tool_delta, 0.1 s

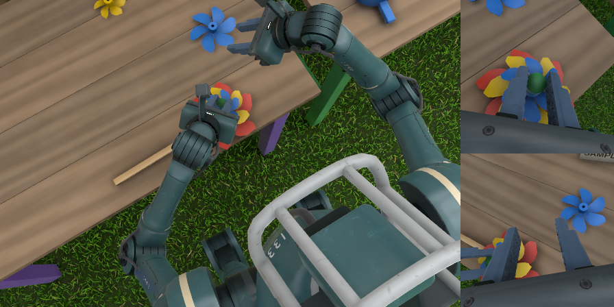R 18 895 436, -66 71 25, 35 0 94, 40. L -18 999 334, 24 70 67, 95 -2 -33, 21. Base. Camera 1119, 0 98 22, 100 0 0

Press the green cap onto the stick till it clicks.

R500500500 L499500501500500500479 B500500500
